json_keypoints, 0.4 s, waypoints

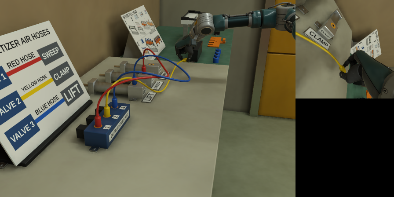R 511 -560 903, -6 -38 -92, 97 -23 4, 5, tips 16 31 124, 16 59 125, 6 45 63, -10 43 56, -22 42 51. Base. Camera 292 835 1332, 25 -88 -41, -96 -27 -1
{"arm": {"points": [517.7, -513.5, 1013.6, 498.6, -556.6, 902.6, 523.3, -562.4, 903.5], "thumb": [15.7, 31.5, 124.1], "index": [16.1, 59.0, 125.4], "middle": [6.4, 44.6, 62.8], "ring": [-9.8, 43.4, 55.6], "little": [-21.7, 41.8, 51.0]}, "base": [0.0, 0.0, 0.000]}

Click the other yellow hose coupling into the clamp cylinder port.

{"arm": {"points": [522.1, -554.8, 1049.5, 525.4, -544.9, 929.5, 544.1, -551.7, 931.2], "thumb": [17.2, 44.6, 120.1], "index": [18.0, 46.4, 121.1], "middle": [6.3, 44.6, 62.8], "ring": [-10.0, 43.7, 55.3], "little": [-21.3, 41.8, 51.0]}}
